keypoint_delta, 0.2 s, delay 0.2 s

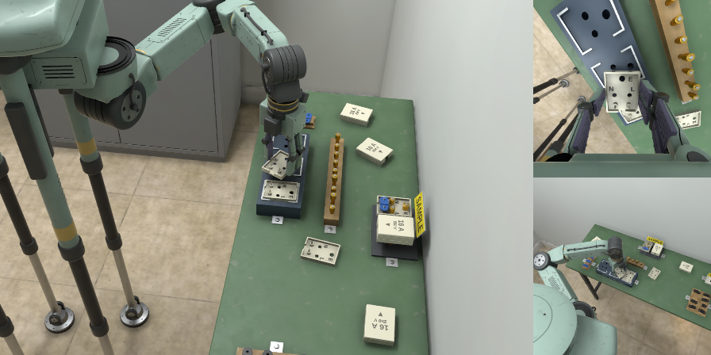R 37 908 998, 0 100 0, 82 0 -57, 53. Base. Camera 993, 0 70 72, 100 -1 0

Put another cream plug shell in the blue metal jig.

R511500559536501522465500478 B500500500
